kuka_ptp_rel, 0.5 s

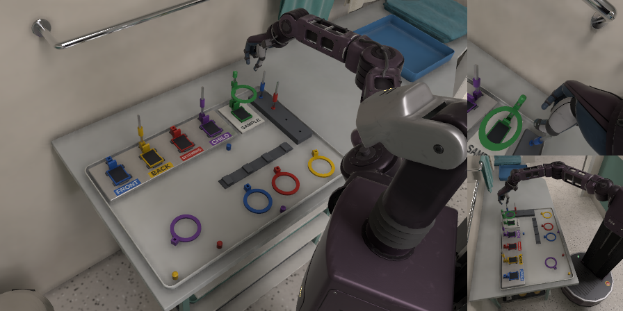R joints 55 87 -61 63 96 -46 6, 435 -626 930, 7 13 -99, 86 -51 0, 10, tips 12 23 104, 13 56 105, 5 36 62, -8 34 55, -18 33 50. Torso joints 635. Base. Camera 160 342 1684, 19 -63 -76, -93 -37 7

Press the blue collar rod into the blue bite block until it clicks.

PTP_REL {A1 -3.45, A2 -1.31, A3 -0.51, A4 -10.38, A5 11.51, A6 1.47, A7 -14.36}
GRIP(10.2)
